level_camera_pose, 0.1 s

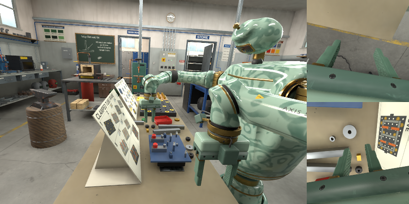R -6 313 736, 2 100 -7, -95 0 -32, 30. L 167 277 290, 0 100 -1, 100 0 7, 69. Base. Camera 1264, 1 27 96, 100 -5 0
R498578434502600493405500468030 L542569323500600499600500507069 B500500500

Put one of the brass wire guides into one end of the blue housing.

R496585447500600498403500476030
